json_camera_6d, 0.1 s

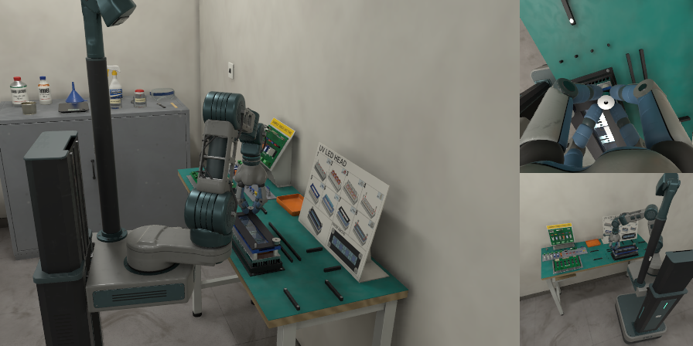R -31 115 1641, -2 93 36, 74 25 -63, 23, tips 0 -21 157, 21 0 158, 0 21 157, -22 0 157. Base. Camera 792, 3 -93 -36
{"arm": {"position": [-0.031, 0.115, 1.641], "rotation": [0.675, -0.249, 0.694, 0.737, 0.255, -0.626], "gripper": 0.023, "thumb": [0.000, -0.021, 0.157], "index": [0.021, 0.000, 0.158], "middle": [0.000, 0.021, 0.157], "ring": [-0.022, 0.000, 0.157]}, "base": [0.000, 0.000, 0.000]}

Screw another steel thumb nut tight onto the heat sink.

{"arm": {"position": [-0.031, 0.115, 1.641], "rotation": [0.233, -0.344, 0.910, 0.972, 0.104, -0.210], "gripper": 0.027, "thumb": [0.000, -0.023, 0.156], "index": [0.022, 0.000, 0.157], "middle": [0.000, 0.023, 0.157], "ring": [-0.024, 0.000, 0.157]}, "base": [0.000, 0.000, 0.000]}
